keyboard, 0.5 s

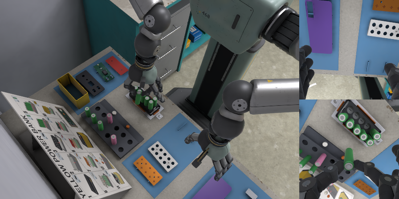R 13 819 525, -7 99 -7, 100 7 -2, 13, tips 0 -17 145, 23 77 145, 0 14 146, -23 83 144. L 221 812 293, 0 100 0, -69 0 72, 123, tips 0 71 145, 23 -69 147, 0 -69 147, -23 -69 147. Base. Camera 968, 5 85 52, 100 -6 0

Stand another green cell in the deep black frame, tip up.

R> d53 f22 w51 k4 j4 x13 L> x1
